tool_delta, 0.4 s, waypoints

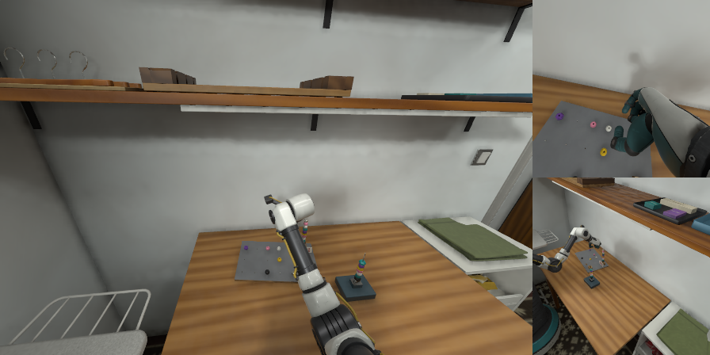R 71 496 607, -26 97 5, 20 1 98, 15, tips 17 26 106, 17 69 108, 6 43 74, -10 40 66, -21 39 59. Base. Camera 628, 1 40 92, 100 -3 0

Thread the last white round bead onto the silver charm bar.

R469513588489500538501t500500500i500500500m500500500r500500500l500501499 B500500500
